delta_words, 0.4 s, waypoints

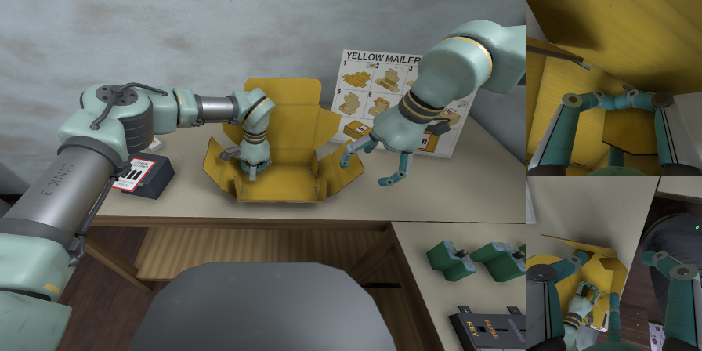R 234 349 350, -15 98 15, -40 8 -91, 86, tips 0 -50 147, 44 26 147, -44 25 147. L -31 517 463, -5 100 -2, -85 -4 53, 0, tips 0 8 130, 3 -2 131, -10 0 130. Base. Head 0 48. Camera 517, 0 74 67, 100 0 0

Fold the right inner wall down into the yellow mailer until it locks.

R right 40 down 81 near 22 tipaway 7 ccw 17 tipright 10t500499500i500500500m499501501 L left 2 down 13 near 2 tipnear 2 tipleft 1 open 12t500485489i480511480m524509481 B500500500 E499500
